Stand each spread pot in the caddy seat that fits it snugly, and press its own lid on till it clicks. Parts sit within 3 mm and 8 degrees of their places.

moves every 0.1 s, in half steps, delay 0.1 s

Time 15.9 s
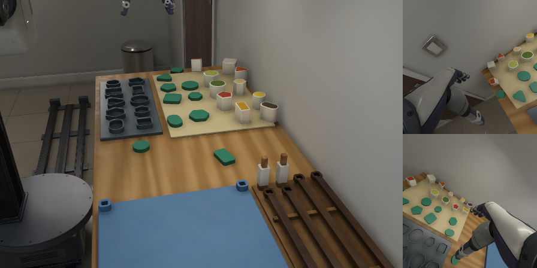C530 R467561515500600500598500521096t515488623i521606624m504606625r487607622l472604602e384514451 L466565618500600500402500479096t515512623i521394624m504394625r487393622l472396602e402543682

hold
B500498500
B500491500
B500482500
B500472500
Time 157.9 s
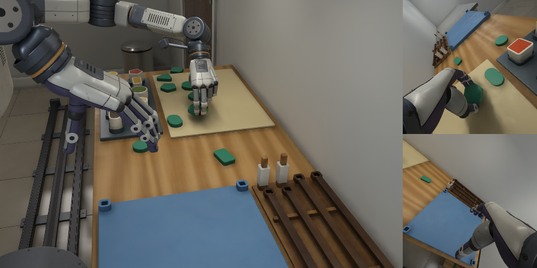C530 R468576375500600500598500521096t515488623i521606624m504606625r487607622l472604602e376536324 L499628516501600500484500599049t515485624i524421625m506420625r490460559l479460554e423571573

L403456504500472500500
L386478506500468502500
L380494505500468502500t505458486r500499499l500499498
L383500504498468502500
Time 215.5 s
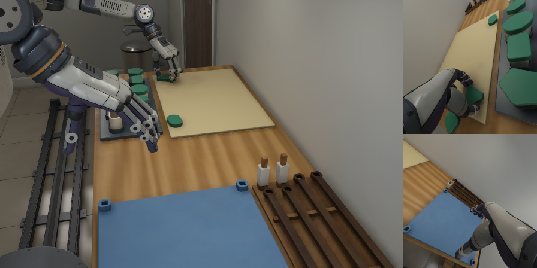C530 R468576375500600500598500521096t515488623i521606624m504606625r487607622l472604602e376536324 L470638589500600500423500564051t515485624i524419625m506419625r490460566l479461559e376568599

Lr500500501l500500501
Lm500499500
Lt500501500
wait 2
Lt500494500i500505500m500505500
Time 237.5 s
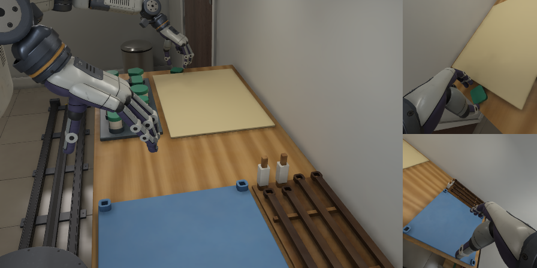C530 R468576375500600500598500521096t515488623i521606624m504606625r487607622l472604602e376536324 L480635614500600500405500530051t515486624i523420625m506420625r490460566l479460559e383568597

L498522498502500500500
L498522498t500499500l500501500
L498518498t500494500i500502500m500502500r500500499
L500512500t500499500i500500501m500500501r500501500
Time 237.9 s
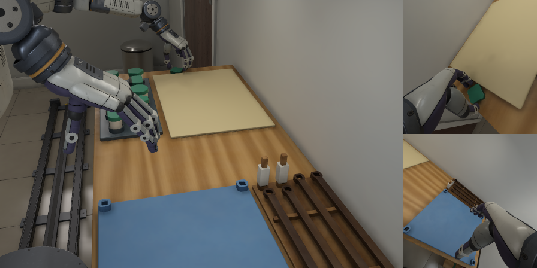C530 R468576375500600500598500521096t515488623i521606624m504606625r487607622l472604602e376536324 L480639613500600501405500530050t515486624i523420625m506420625r490460566l479461559e384570597

Li500501500m500501500r500501500
Lr500500501
Lr500499500
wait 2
Lt500495500i500505500m500504500
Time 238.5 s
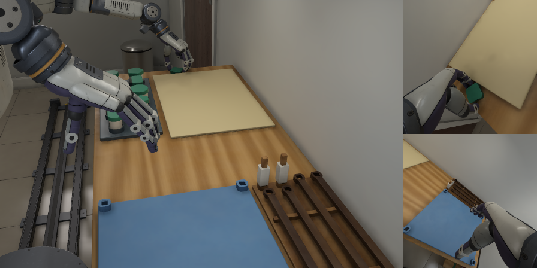C530 R468576375500600500598500521096t515488623i521606624m504606625r487607622l472604602e376536324 L480640613500600501405500530048t515485624i523422625m506422625r490460566l479461559e384570597

hold
Lm500504500
Lt500501500i500499500m500504500
Lm500504500
Lt501485497i499507499m500506498r500500499l500499499
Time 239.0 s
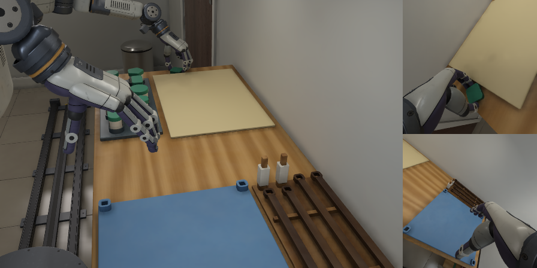C530 R468576375500600500598500521096t515488623i521606624m504606625r487607622l472604602e376536324 L480640613500600501405500530042t515483624i524425625m506426625r490460566l479461559e384570597

Lt503468491i499515497m499511496r500500497l500499498
Lt504457484i498521495m499517493l501500497
L500494500t504460485m499518493r500500497l501499497
L500482500t505460485i498522494m500520493r500500497
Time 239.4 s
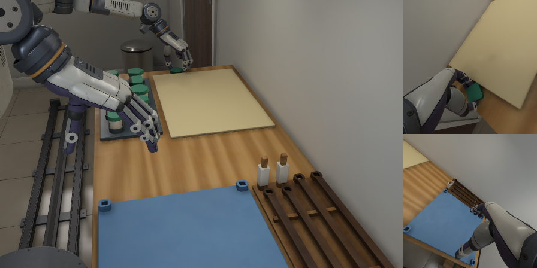C530 R468576375500600500598500521096t515488623i521606624m504606625r487607622l472604602e376536324 L480640613500600501405500530037t514478624i523426625m506427625r490460563l479461556e384570597

L499458494r500500497l500500498e489478506
Re500498500 L497432483r500500497l500500498e478466510
L492422459500496500500e465462511
L488426432500492500500t505459484r500499497l500499498
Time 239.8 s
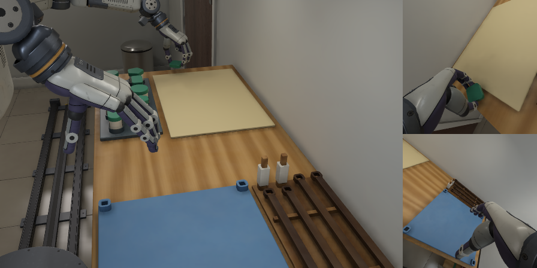C530 R468576375500600500598500521096t515488623i521606624m504606625r487607622l472604602e376537324 L480631611500600501405500530037t514479624i524427625m507427625r490460560l479460554e382567598

L481448408500486500500
L482464394500484500500
L479484389498482500500r500499498l500499498
L479494387498482500500
